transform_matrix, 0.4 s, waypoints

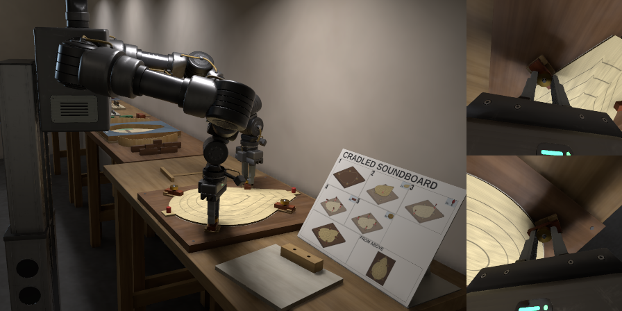R 424 -186 58, 0 0 -100, -48 -88 0, 27. L 625 159 60, 0 0 -100, 40 -91 0, 27. Base. Camera 165 -1447 593, 23 94 -26, 97 -23 4
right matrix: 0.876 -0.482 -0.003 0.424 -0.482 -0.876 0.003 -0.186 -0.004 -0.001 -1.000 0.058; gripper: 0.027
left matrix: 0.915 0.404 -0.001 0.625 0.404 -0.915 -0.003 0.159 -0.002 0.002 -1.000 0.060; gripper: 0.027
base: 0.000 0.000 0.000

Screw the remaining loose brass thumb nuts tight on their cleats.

right matrix: 0.131 -0.991 -0.001 0.424 -0.991 -0.131 0.005 -0.186 -0.005 0.000 -1.000 0.059; gripper: 0.000
left matrix: 0.865 -0.502 0.000 0.625 -0.502 -0.865 -0.002 0.159 0.001 0.002 -1.000 0.061; gripper: 0.000
